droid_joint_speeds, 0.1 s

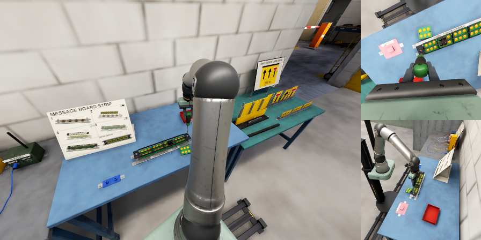R joints 44 21 12 97 -5 63 -4, 454 -288 226, -1 1 -100, 45 89 0, 31. Torso joints 553. Base. Camera 1 101 713, 61 -44 -66, -59 -81 0

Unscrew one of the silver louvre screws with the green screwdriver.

[0.26, 0.00, 0.37, 0.01, -0.19, 0.02, -2.13, 0.80, 0.000, 0.000, 0.000, 0.00]
